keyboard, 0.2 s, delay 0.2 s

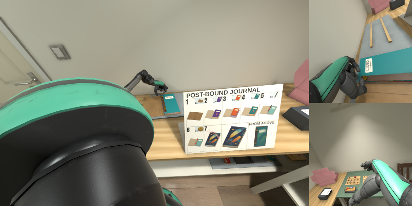R 513 -36 -268, 34 60 73, 94 -24 -24, 96, tips 15 -12 123, 21 106 124, 4 106 125, -13 107 122, -28 104 102. L 18 479 652, 14 99 -9, -88 8 -48, 12, tips 18 -28 106, 17 -66 108, 6 -44 73, -10 -40 63, -22 -39 58. Base. Head 58 38. Camera 533, -5 65 76, 100 8 0

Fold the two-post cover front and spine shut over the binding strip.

L> thumb 0 0 1 index 0 0 1 ring 0 0 1
